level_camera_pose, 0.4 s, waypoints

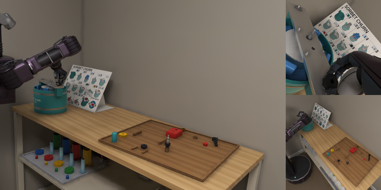R -497 343 1663, 0 100 0, 23 0 97, 20, tips 7 23 104, 21 55 105, 5 55 104, -8 33 49, -18 34 44. Base. Camera 547, 2 22 97, 100 -7 0
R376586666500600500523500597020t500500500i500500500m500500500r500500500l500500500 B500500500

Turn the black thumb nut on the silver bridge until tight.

R375586666500600500534500594005t513525491i498489496m500489495r500501499l500501499
